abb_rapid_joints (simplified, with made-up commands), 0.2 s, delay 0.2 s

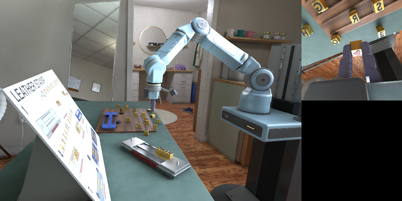R joints 22 52 37 92 -54 59 33, 624 11 88, -1 0 -100, -32 -95 0, 15. Torso joints 525. Base. Camera 843 826 312, -24 -95 -21, -97 24 4
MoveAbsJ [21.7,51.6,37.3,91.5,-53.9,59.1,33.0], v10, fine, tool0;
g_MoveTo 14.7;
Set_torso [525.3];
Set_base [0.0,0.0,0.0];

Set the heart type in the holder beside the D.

MoveAbsJ [6.7,55.1,33.5,80.5,-51.6,64.2,54.9], v400, fine, tool0;
g_MoveTo 0.0;
